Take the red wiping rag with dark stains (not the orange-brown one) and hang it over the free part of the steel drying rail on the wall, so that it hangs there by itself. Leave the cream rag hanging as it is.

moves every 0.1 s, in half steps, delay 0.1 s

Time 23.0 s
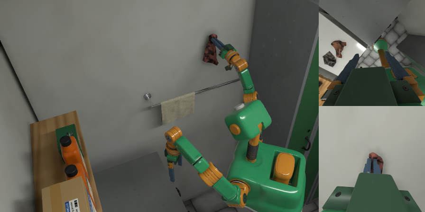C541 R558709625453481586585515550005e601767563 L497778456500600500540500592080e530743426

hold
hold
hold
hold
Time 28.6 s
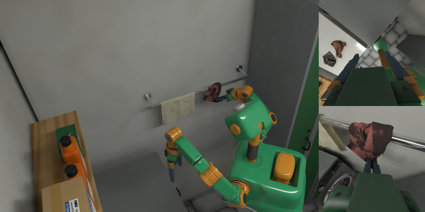C541 R564801607445562555575508565005e626802556 L497778456500600500540500592080e530743426

hold
R501498496
R499498494
R499498494
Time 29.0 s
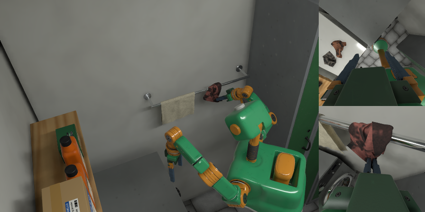C541 R564801607445562555575508565005e626802556 L497778456500600500540500592080e530743426

hold
hold
hold
hold
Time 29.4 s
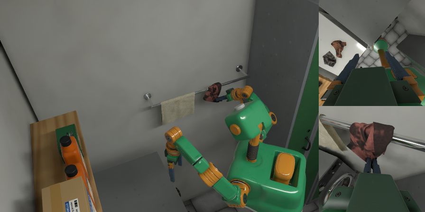C541 R564801607445562555575508565005e626802556 L497778456500600500540500592080e530743426

hold
hold
R501498496500500500540
R501498496500500500540
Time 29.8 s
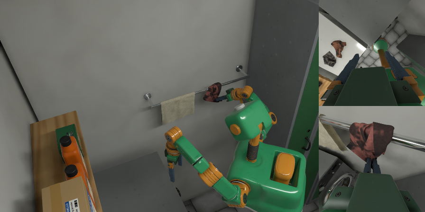C541 R564801607445562555575508565005e626802556 L497778456500600500540500592080e530743426

R502500497500500500540
R502500497500500500522
hold
hold
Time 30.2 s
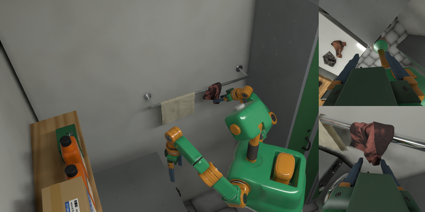C541 R564801606445563555575509565054e626802556 L497778456500600500540500592080e530743426

R503492488500498500500
R510482471499494502500
R519480447495490504500
R528486427492488504500
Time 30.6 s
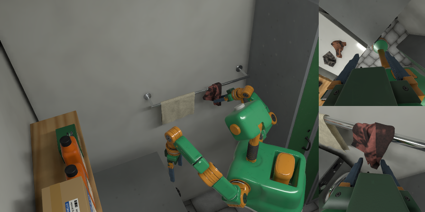C541 R565800604444563554574509567054e626802556 L497778456500600500540500592080e530743426

R533496416491486503500e526512476
R532510413490486500500e539508464
R529516421489486498500e539506461
R523514438491488499500e531502465
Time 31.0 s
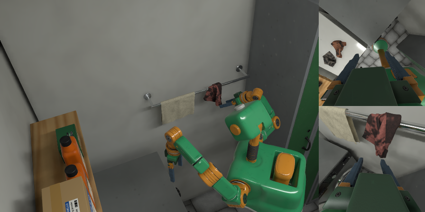C541 R572799586437564544567515573054e633805549 L497778456500600500540500592080e530743427

R512508460493492500500e520500477
R505504482
hold
hold
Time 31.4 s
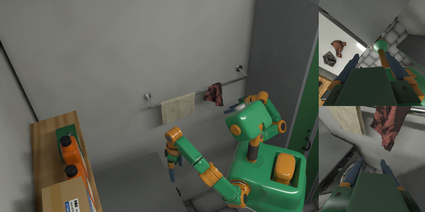C541 R574801579436566539563517575054e636805546 L497778456500600500540500592080e530743427

hold
hold
hold
hold
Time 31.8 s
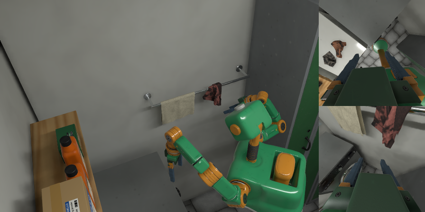C541 R574801579436566539563518575054e636805546 L497778456500600500540500592080e530743427

hold
hold
hold
hold
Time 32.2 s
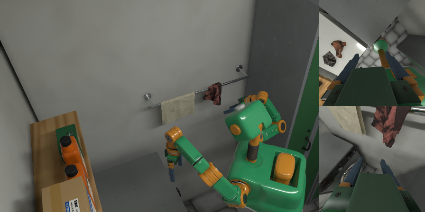C541 R574801579436566539563518575054e636805546 L497778456500600500540500592080e530743427

hold
hold
hold
hold
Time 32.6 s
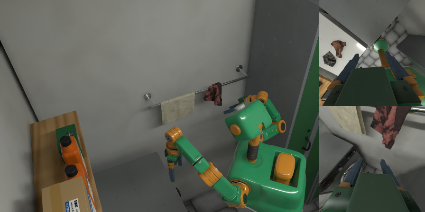C541 R574801579436566539563518575054e636805546 L497778456500600500540500592080e530743427

hold
hold
hold
hold
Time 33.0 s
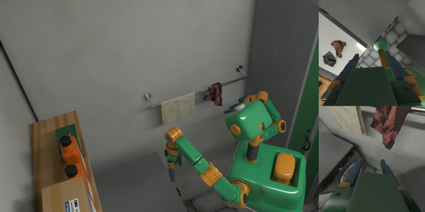C541 R574801579436566539563518575054e636805546 L497778456500600500540500592080e530743427

hold
hold
hold
hold
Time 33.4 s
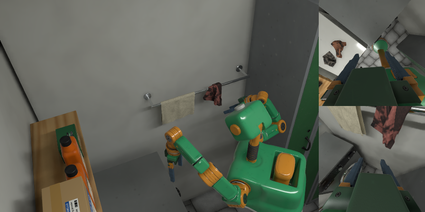C541 R574801579436566539563518575054e636805546 L497778456500600500540500592080e530743427

hold
hold
hold
hold
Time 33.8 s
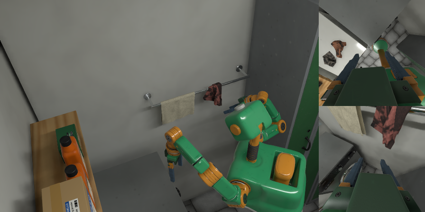C541 R574801579436566539563518575054e636805546 L497778456500600500540500592080e530743427

hold
hold
hold
hold
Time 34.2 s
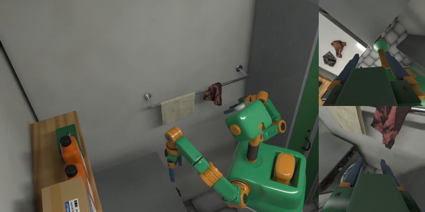C541 R574801579436566539563518575054e636805546 L497778456500600500540500592080e530743427

done
